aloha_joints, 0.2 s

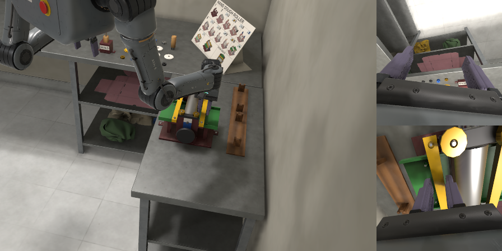R joints 12 3 1 75 -43 -86 8, 477 -219 134, -1 0 -100, -56 83 1, 26. L joints -28 -10 16 132 4 -93 -12, 285 323 252, 17 3 -99, -19 98 0, 94. Torso joints 659. Base. Camera -590 -967 1084, 62 48 -62, 67 -74 10
[-0.481, -0.173, 0.275, 2.298, 0.078, -1.622, -0.210, 1.00, 0.205, 0.049, 0.012, 1.306, -0.754, -1.497, 0.134, 0.28, 0.659, 0.000, 0.000, 0.000]

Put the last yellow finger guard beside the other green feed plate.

[-0.481, -0.174, 0.276, 2.299, 0.078, -1.622, -0.211, 1.00, 0.114, -0.035, 0.105, 1.506, -0.798, -1.591, 0.151, 0.70, 0.659, 0.000, 0.000, 0.000]
